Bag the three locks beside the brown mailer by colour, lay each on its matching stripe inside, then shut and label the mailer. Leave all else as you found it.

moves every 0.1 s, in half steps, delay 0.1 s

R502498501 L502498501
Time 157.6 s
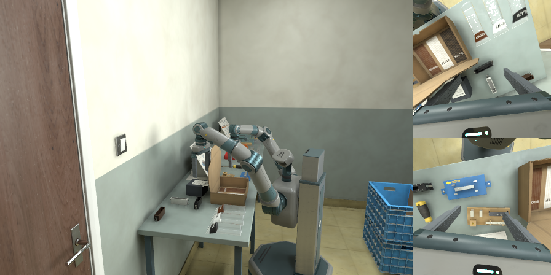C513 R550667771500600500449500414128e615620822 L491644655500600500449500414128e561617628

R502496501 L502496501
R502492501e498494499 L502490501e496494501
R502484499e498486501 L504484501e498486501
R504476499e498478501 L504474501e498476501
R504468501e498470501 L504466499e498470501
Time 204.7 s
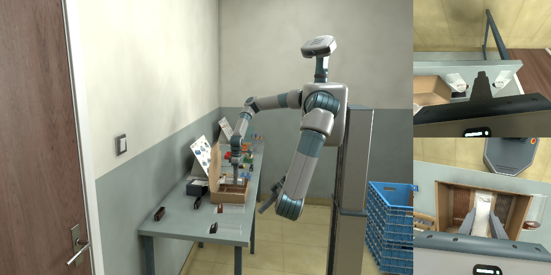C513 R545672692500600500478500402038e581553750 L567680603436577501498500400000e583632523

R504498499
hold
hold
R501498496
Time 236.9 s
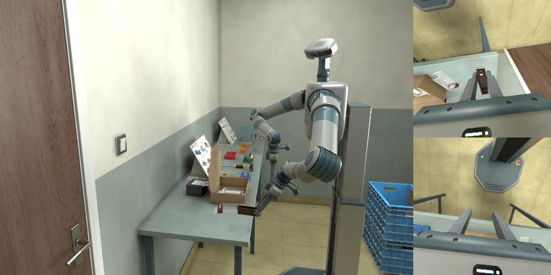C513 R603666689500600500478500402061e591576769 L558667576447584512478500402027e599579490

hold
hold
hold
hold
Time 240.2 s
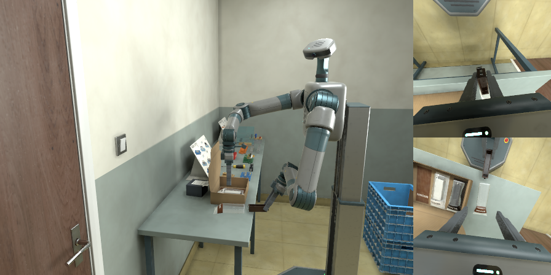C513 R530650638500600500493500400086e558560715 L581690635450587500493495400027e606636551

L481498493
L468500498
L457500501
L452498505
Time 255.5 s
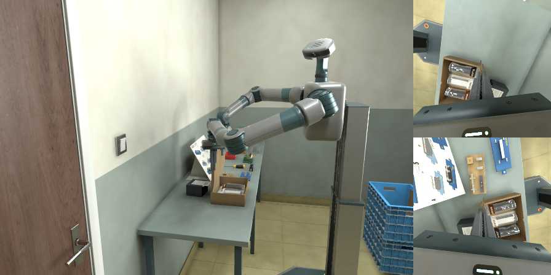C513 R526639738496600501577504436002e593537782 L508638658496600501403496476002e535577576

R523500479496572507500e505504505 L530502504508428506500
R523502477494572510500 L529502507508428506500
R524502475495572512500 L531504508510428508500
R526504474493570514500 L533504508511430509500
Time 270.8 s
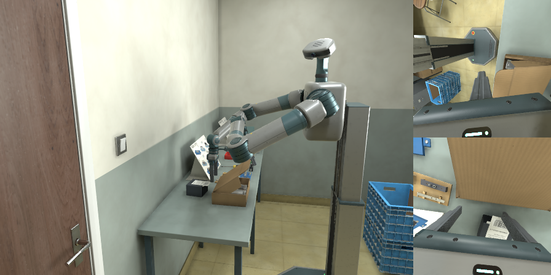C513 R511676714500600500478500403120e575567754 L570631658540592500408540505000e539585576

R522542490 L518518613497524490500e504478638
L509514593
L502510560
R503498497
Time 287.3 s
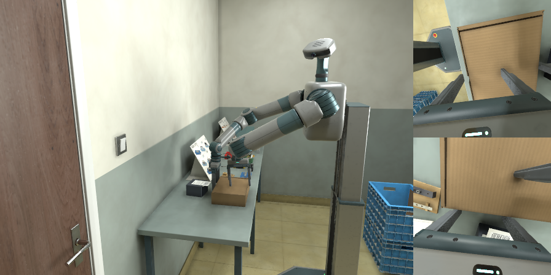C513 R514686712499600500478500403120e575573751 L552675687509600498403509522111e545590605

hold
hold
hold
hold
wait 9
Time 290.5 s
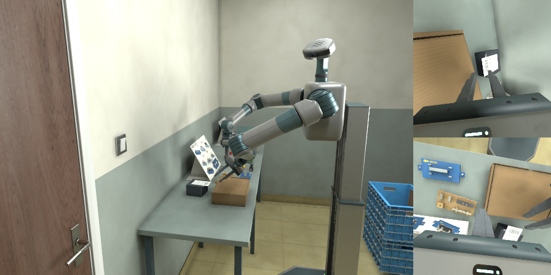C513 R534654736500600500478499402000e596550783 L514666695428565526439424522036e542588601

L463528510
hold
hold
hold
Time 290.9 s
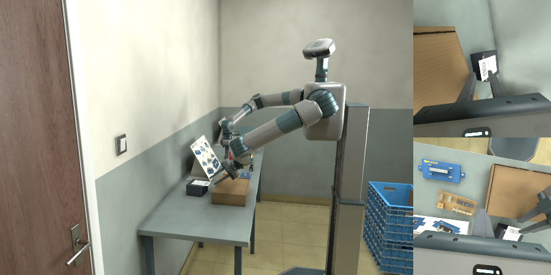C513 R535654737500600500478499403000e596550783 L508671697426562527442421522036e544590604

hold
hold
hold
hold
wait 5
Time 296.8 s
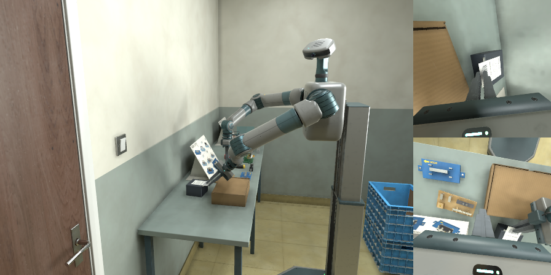C513 R535654736500600500478500402000e596550783 L500676699432569525435428524006e545589607

hold
hold
L494506500
L492490500
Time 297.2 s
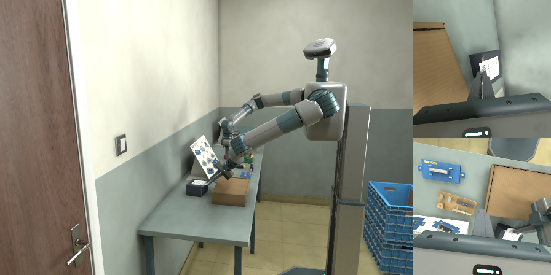C513 R535654736500600500478500403000e596550783 L500675699432568525436427523005e545589607

L488470501e485474500
L486452502e479462498
L488446501
L492430500
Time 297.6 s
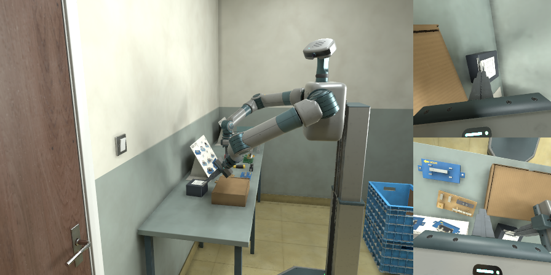C513 R535654737500600500478500403000e596550783 L499671700432569525435428524000e543586607

L494418500
L503414497501500502500
L520416497501498504500e481458493
L559428490503496512500e491478496
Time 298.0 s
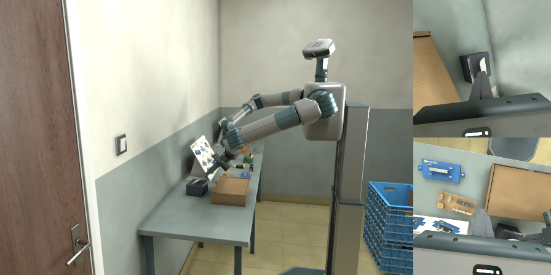C513 R535654736500600500478500403000e596550783 L497660700432569525435428524000e539579605

L603442482505492517500e504504505
L640462474506490523500e519534516
L658476472507488525500e534556532
L664494470507488527500e548574545
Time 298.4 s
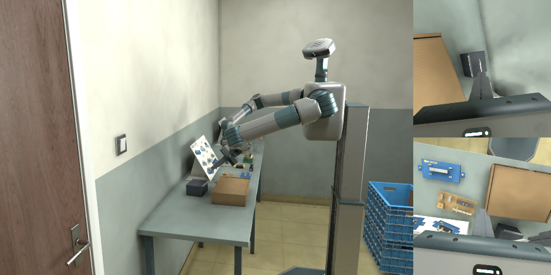C513 R534654736500600500478500403000e596550783 L510649698427563524440423520000e538578605

L660510471507486527500e560584554
L640518474506488523500e562580554
L612518478507490517500e558566544
L571512485503494512500
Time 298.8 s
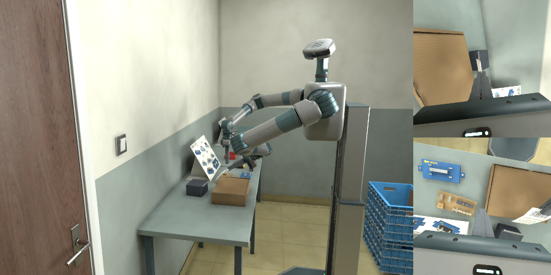C513 R535654736500600500478500403000e596550783 L536650694417551522450414513000e547590612

hold
hold
L503500497
hold
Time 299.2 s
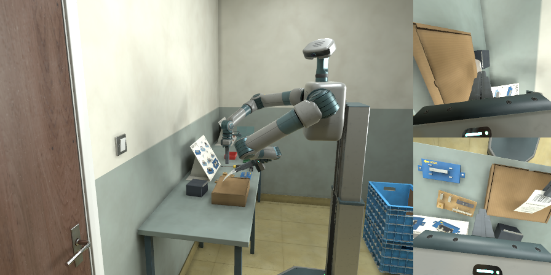C513 R535654736500600500478500403000e596550783 L545651692414547520455412511000e551595616

hold
hold
hold
hold
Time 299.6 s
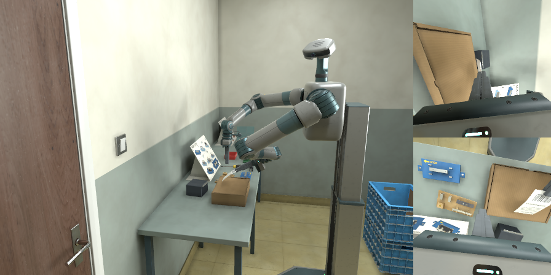C513 R535654736500600500478500403000e596550783 L545652692414547520454412511000e552595616

hold
R497502468 L501522498
R495508435 L503544497
R490516395502500499500 L509562495
R488522371 L515564494
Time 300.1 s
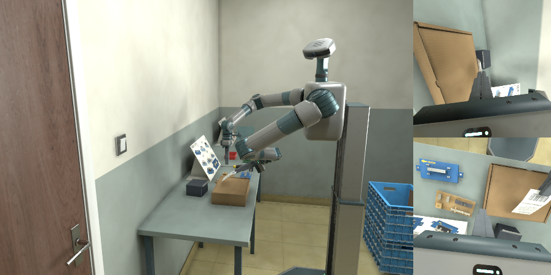C513 R534655733500600499478499403000e594551781 L545655692414547520454412511000e553597616

R485524355e421530414 L519562493e526532503
R486528350e421532408 L521560492e526530505
R487540361e429538405 L519558495e526528503
R490554378e442550410 L515554496e523526502
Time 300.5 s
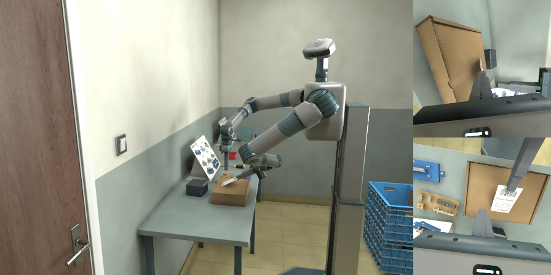C513 R531659711500600501478501403000e582555769 L547665691414547520455412511000e557603616

R494566419e464554429 L510538497
R499568457e484550455
R502554485 L504504499
R503540495
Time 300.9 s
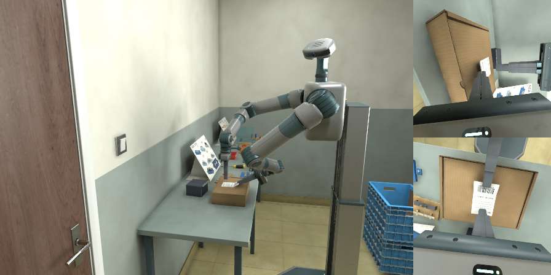C513 R530669695501600501478501403000e575563756 L549673691414547520455412511000e561606616

R501528498
R501522498
R501518498
R501514498
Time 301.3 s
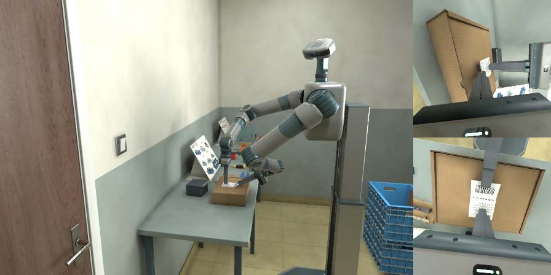C513 R530675695500600500478500403000e575567755 L549673691414547520454412511000e561606616

R502508499
hold
R502494499
R504484499
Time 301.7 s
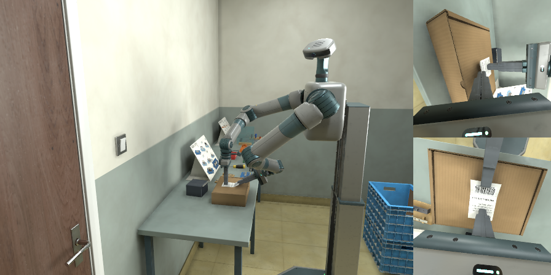C513 R530676695500600500478500403000e575568754 L549673691414547520454412511000e561606616

R519478495
R537478490
R552488486
R555500487e507500511
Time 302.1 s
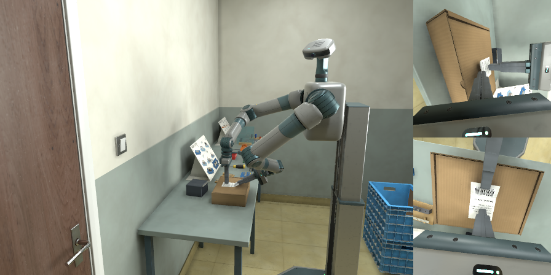C513 R532674695500600500478500403000e576567756 L549673691414547520454412511000e560606616

R541512489
R523518492
R509518495
R503516497
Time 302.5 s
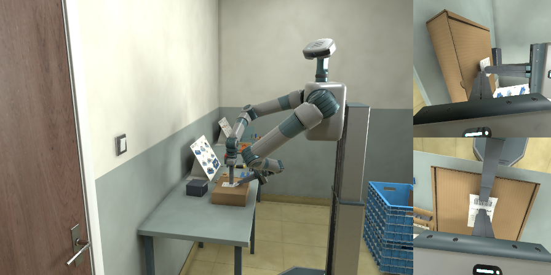C513 R539675693500600500478500403000e577568757 L549673691414547520454412511000e560606616

L501496498
hold
hold
hold
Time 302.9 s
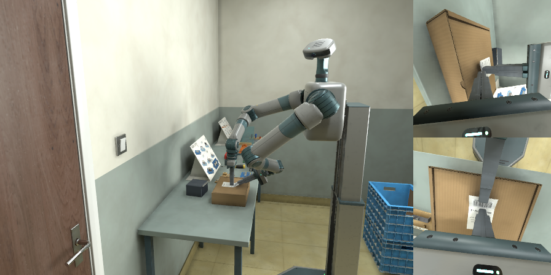C513 R539676693500600500478500403000e577569757 L549673691414547520454412511000e560606616

L501494498501500502513
hold
hold
hold
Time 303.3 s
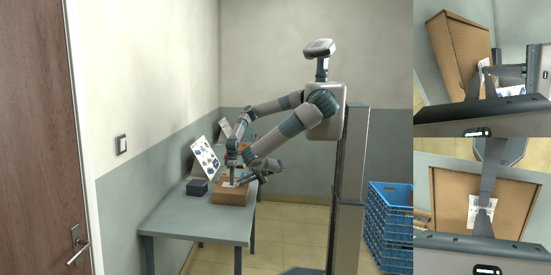C513 R539677693500600500478500403000e577569757 L549672691414547520454412511013e560606616

L505498496
L515494496
L529488492
L546482487
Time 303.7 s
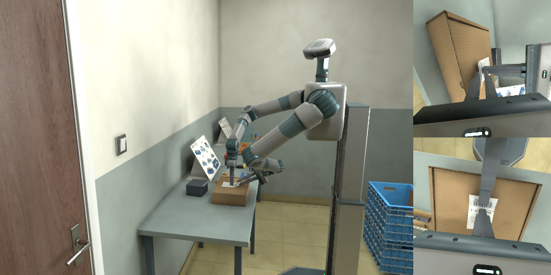C513 R539677693500600500478500403000e577569757 L549672691414547520455412511013e560606616

L556476485
R502496499 L553462481499500498500e514520484
R502484499 L541444476499500496500
R515478496 L526430450496498486500
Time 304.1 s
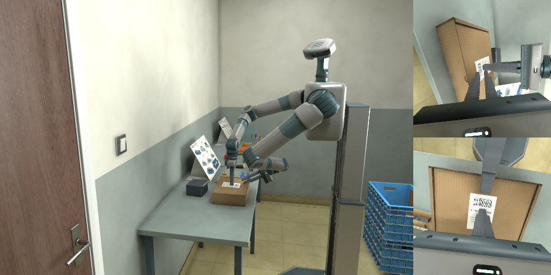C513 R539677693500600500478500403000e577569757 L557669689414547521454412511013e562608616

R532476489 L516424423495498474500e458486422
R550486486 L511432412494498469500e481520385
R556498485 L508442421495500472540e519554371
R544508488 L504462445495500483540e539560398
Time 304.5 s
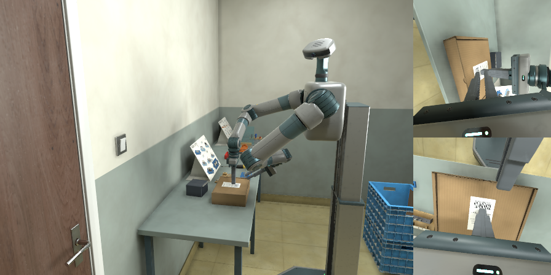C513 R543674692500600500478500403000e578567759 L561657680421558519444418513013e558608605

R527518493 L500480469498500492533e529538440
R510518497 L499492488
R502518499
hold
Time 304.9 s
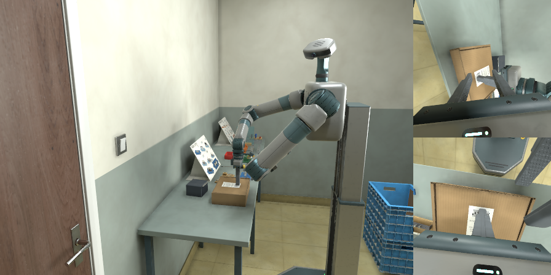C513 R548676691500600501478501403000e579569759 L561653673426565518437424515060e563616592

hold
R502486499
R502462501500500500540
R501434518500500500540
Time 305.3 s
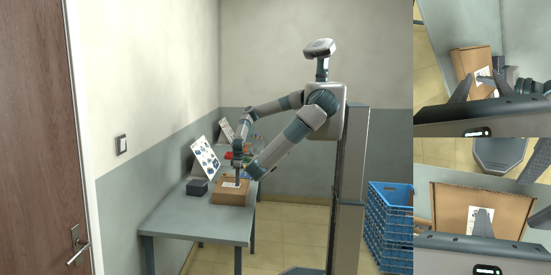C513 R548677691500600501478500403000e579570759 L561653673426564518437423515060e563616592

R500414539500500500540e512438542
R502408560500500500520
R502408570
R501420564
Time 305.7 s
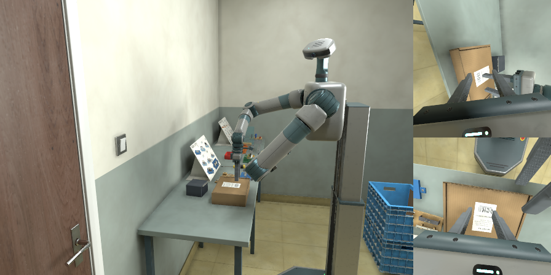C513 R548665696500600500478500403060e581561765 L561653673426564518437423515060e563616592

R500434554
R500458531
R500476515
hold
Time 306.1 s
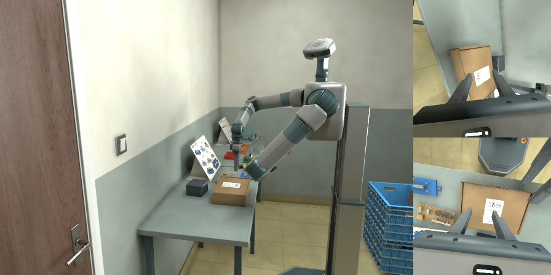C513 R548653706500600500478500403060e587553774 L561653673425564518437423515060e563616592

R502496499
hold
hold
hold
hold
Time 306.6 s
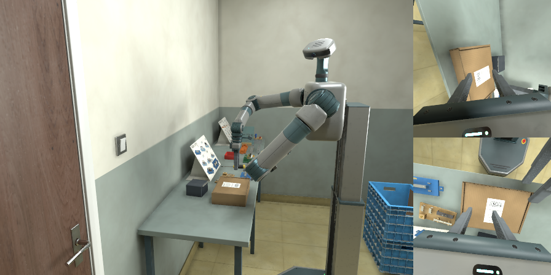C513 R548653706500600500478500403060e587553774 L561653673426564518437423515060e563616592

hold
hold
hold
hold
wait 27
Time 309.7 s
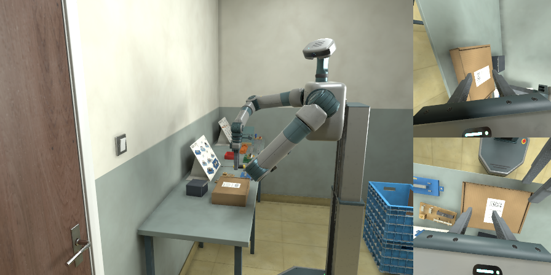C513 R548653706500600500478500403060e587553774 L561653673426564518437423515060e563616592

hold
hold
hold
hold
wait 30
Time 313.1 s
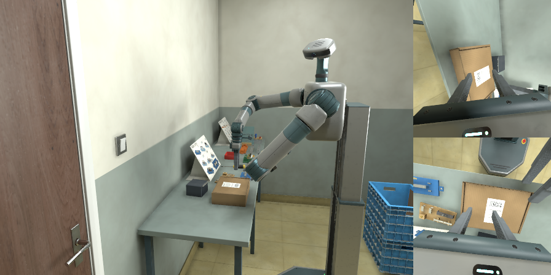C513 R548653706500600500478500403060e587553774 L561653673426564518437423515060e563616592

hold
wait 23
R479514485500500500460
R455530471500500500460
R430546455500500500460e447530434
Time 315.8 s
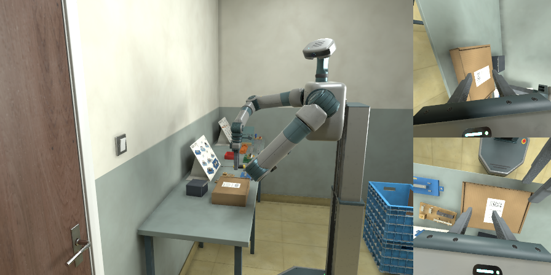C513 R547653706500600500478500403055e587553774 L561653673425564518437423515060e563616592

R417556448500502500476
R418562450
R430568457
R455568471501500502500
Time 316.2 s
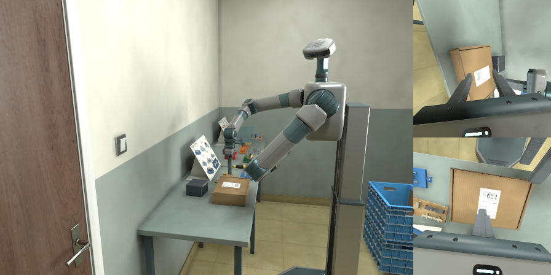C513 R535662699501600500477500403000e578558763 L561653673426564518437423515060e563616592

R477566483
R495554495
R501542498
R502528499
